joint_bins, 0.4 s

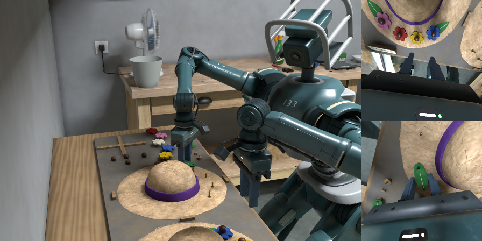R joints 116 29 -114 109 -72 73 -63, 410 -94 47, 0 0 -100, 70 71 0, 33. L joints 108 72 -86 116 -75 106 -135, 374 321 140, 0 -1 -100, -3 -100 1, 40. Torso joints 266. Base. Camera 756 1083 639, -26 -90 -34, -96 28 -2

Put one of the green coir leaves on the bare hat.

122 126 121 129 120 119 131 66 128 128 128 128 128 128 128 93 129 128 128 128
